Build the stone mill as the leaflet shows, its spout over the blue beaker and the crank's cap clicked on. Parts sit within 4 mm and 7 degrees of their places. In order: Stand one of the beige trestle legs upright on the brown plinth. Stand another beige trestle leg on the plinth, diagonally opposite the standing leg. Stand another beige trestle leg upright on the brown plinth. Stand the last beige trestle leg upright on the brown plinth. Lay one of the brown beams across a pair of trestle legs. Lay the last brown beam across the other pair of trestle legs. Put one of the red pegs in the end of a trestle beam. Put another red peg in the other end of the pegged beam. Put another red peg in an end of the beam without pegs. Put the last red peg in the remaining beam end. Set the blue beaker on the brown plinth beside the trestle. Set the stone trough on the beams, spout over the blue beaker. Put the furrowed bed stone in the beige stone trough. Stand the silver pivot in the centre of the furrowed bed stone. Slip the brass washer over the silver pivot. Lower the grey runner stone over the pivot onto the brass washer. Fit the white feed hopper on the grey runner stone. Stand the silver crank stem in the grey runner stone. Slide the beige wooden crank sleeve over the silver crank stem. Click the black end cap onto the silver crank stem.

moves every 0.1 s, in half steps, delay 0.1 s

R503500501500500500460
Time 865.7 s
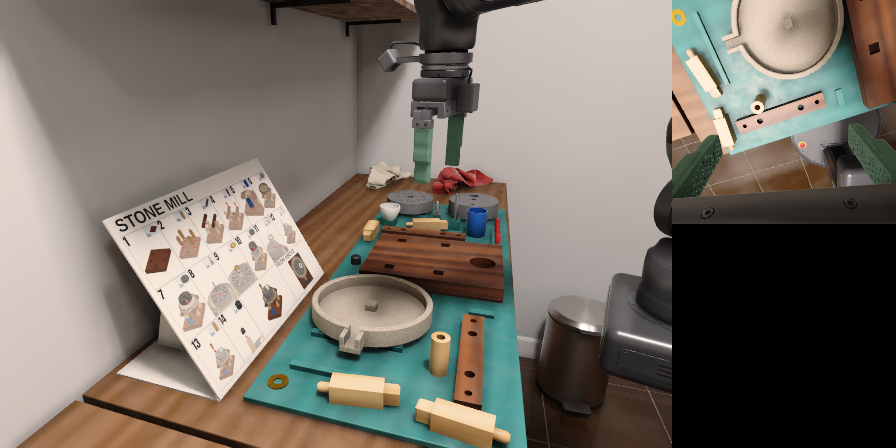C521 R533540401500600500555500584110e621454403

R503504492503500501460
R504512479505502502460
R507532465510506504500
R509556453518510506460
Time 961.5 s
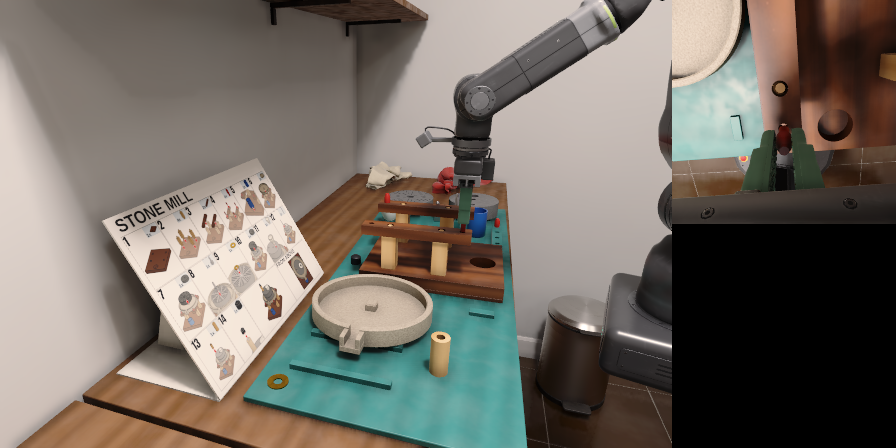C521 R557576445499600500531500595013e618455414

R502516499
R502520499
R500516500
hold
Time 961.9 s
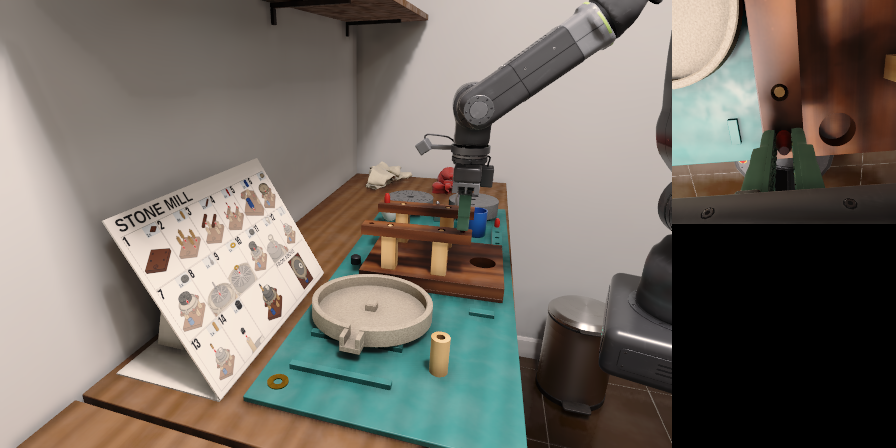C521 R557580445500600500531500595013e615456415

hold
hold
R502502499502500499511
hold
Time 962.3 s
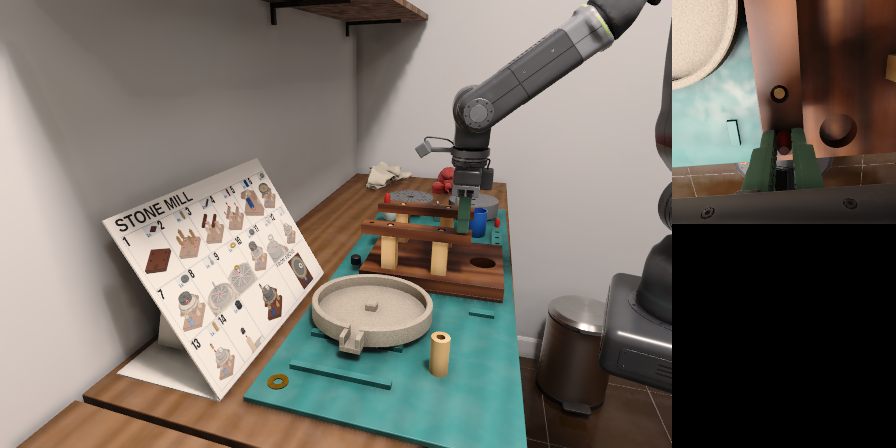C521 R557580445499600500531500595013e615456415

R500502500500500500500
hold
hold
hold
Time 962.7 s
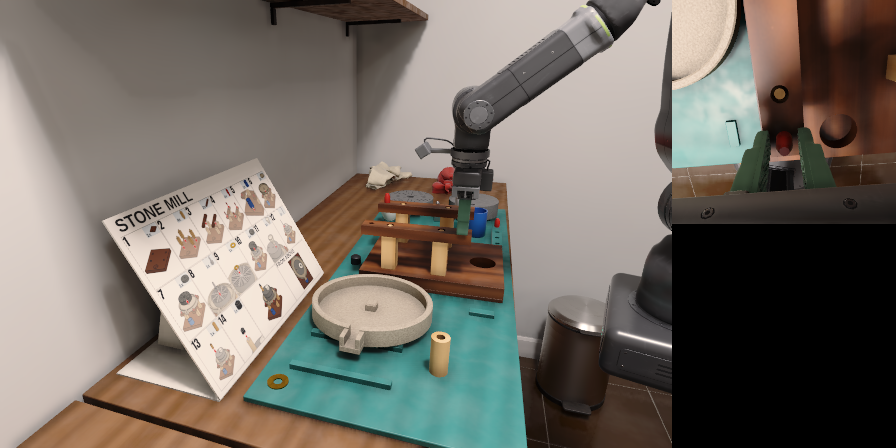C521 R557581445500600501532499595024e615456415

R502496499
R502488499
R502478499
R503466501
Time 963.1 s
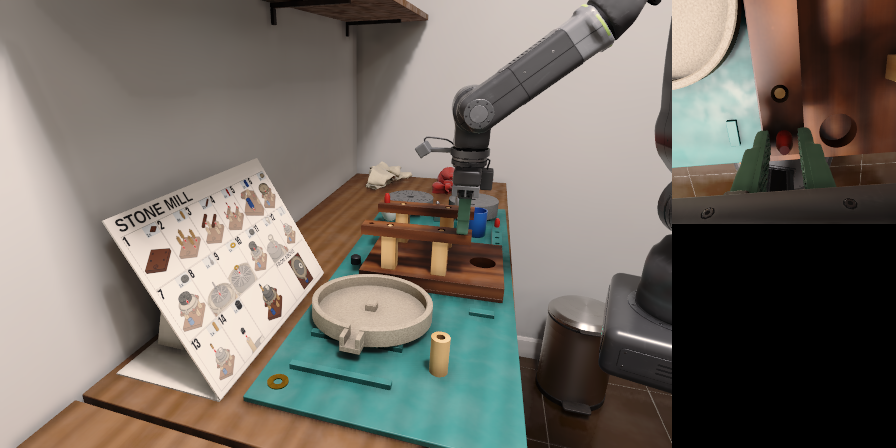C521 R557580445500600501531499595024e615456415

R504458505
R516450524
R530452546500500500506
R541480567
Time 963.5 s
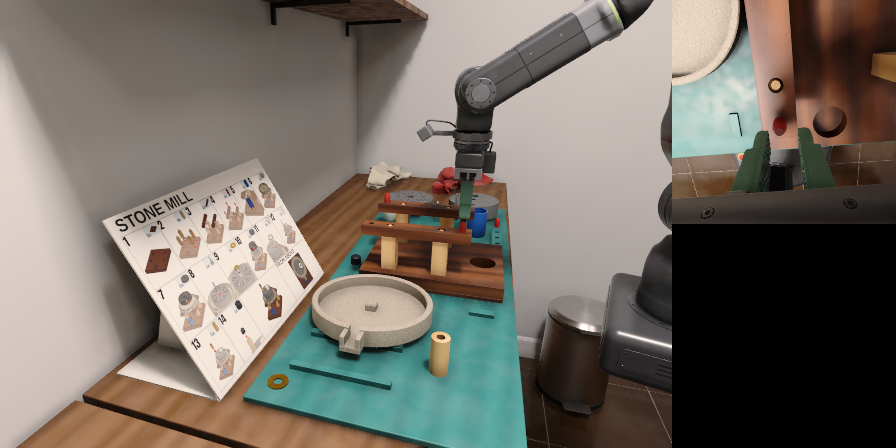C521 R559569448499600501531500595024e625453414

R548510580
R550528583
R552534582
R552536582
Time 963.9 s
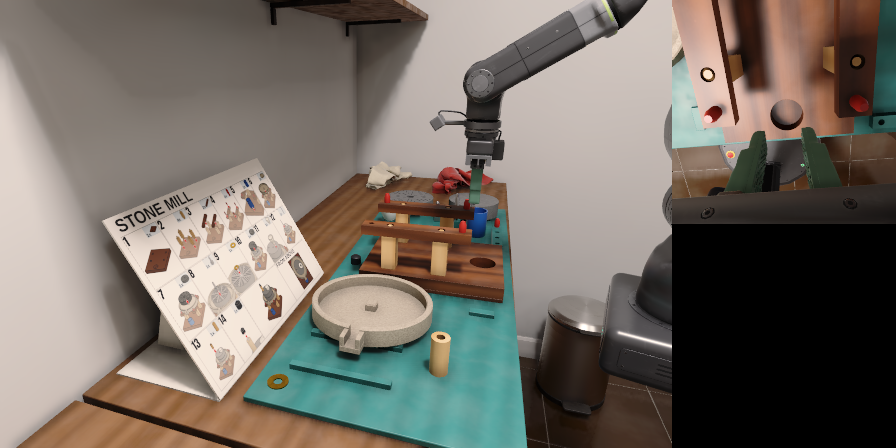C521 R569572465499600500531500595030e623454420

R552536582
R552536582
R551536581
R551536581
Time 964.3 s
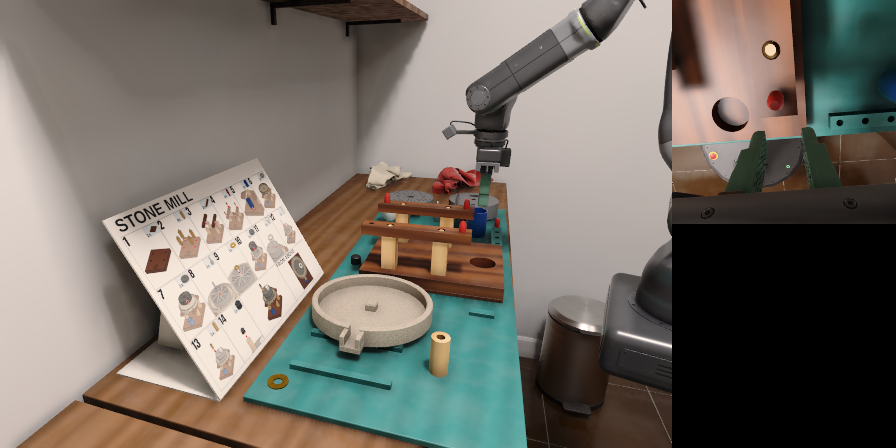C521 R579578481499600500531500595030e620456428

R550534583
R550534583
R552536582
R551536581499500498500
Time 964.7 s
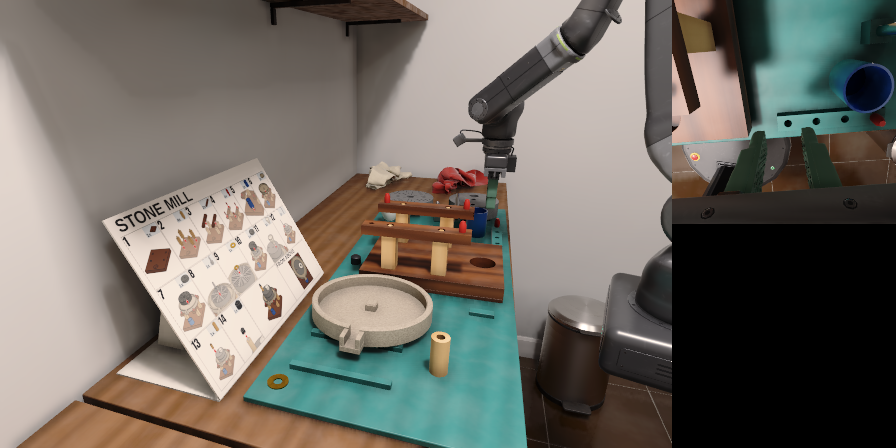C521 R589586499499600500531500595030e617460441

R548536580
R546538574
R540538566
R530534546
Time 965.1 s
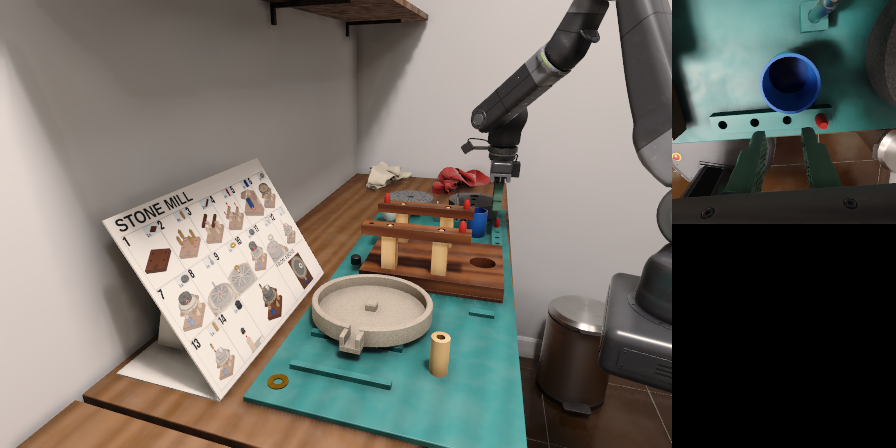C521 R600594516500600499531501595030e616467456

R517528525
R506516508
R503504501
hold
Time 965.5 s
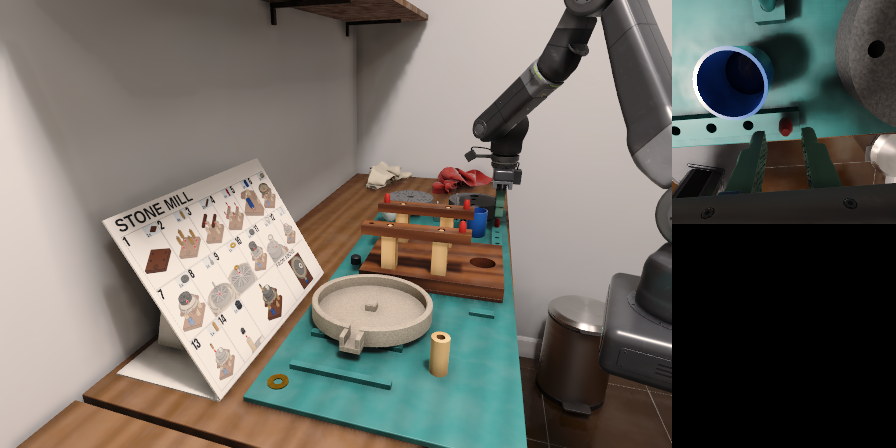C521 R604600524500600499531501595030e616472464

hold
R501508497502500499500
R501518497
R501522497
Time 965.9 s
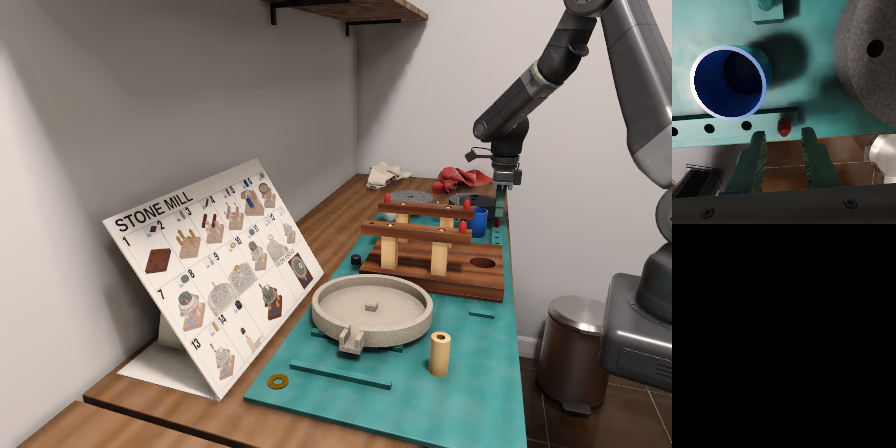C521 R604601524500600500531500595030e616472464

R501522497
R501522497
R499522498
R499512498
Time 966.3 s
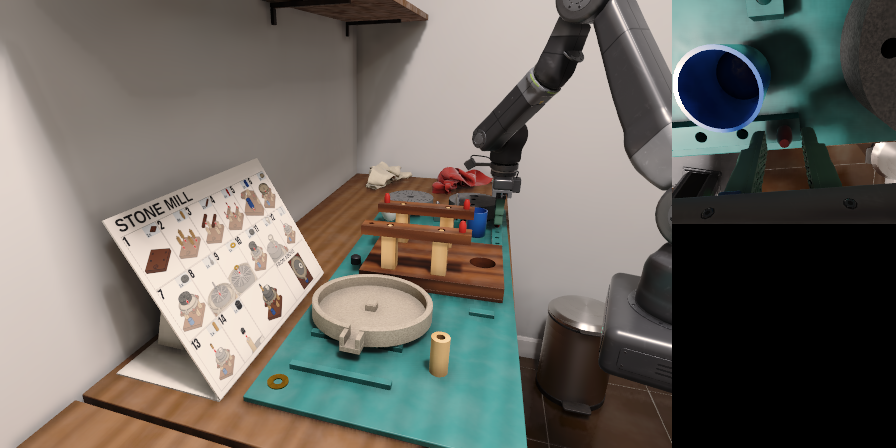C521 R604606524500600500531500595030e614474467

hold
hold
R501498497503500501470
hold
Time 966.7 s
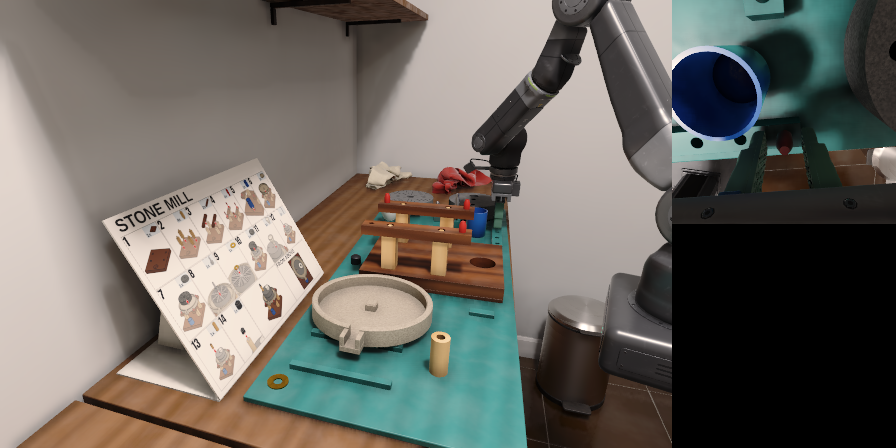C521 R604608524500600500531500595030e614475468

R501498497500500500500
hold
hold
hold
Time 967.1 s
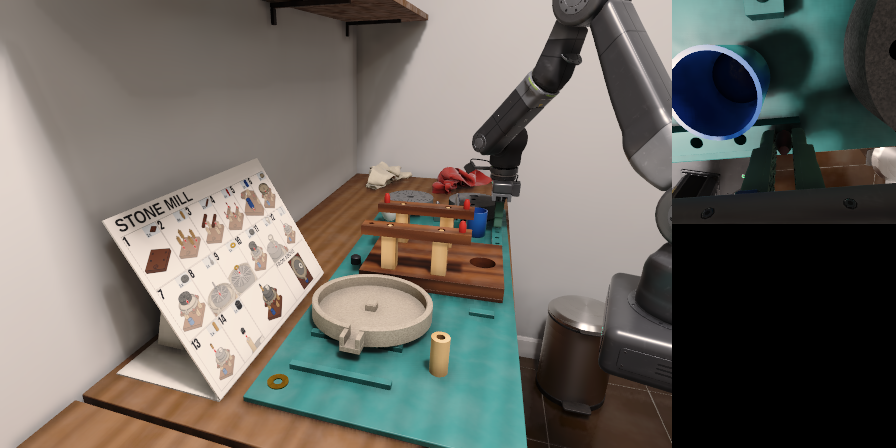C521 R604608524500600501531499595013e614475468

R501492497
R501482497
R501472497
R500466500
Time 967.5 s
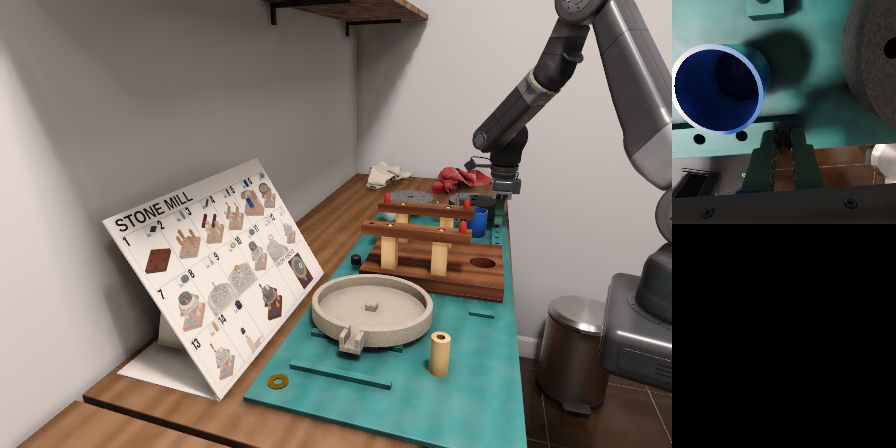C521 R604606524500600501531499595013e614474467

R499454498
R501432497
R494412492
R485400485
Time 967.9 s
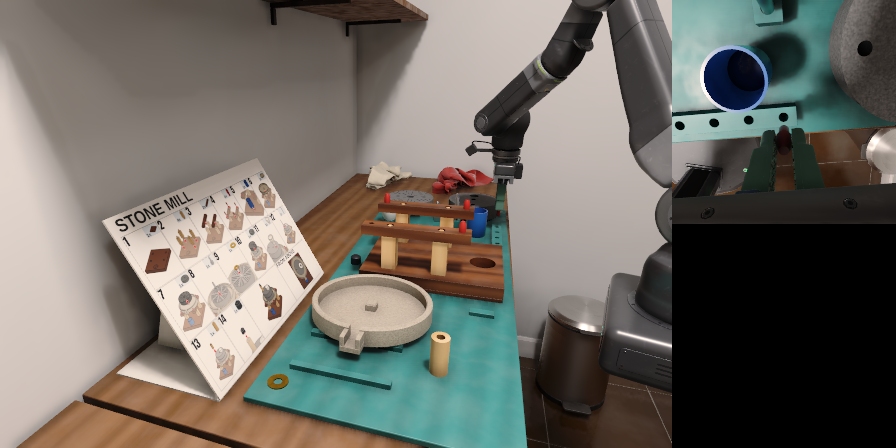C521 R604594524500600501531499595013e617469461

R465408473
R443428457
R425454445
R416476438
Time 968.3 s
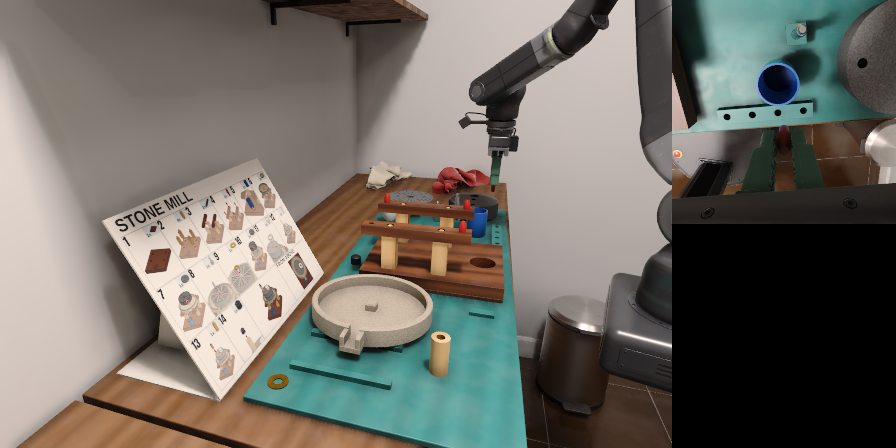C521 R595576517500600501532499595013e620462448

R410490436
R410494436
R412494435
R412494435
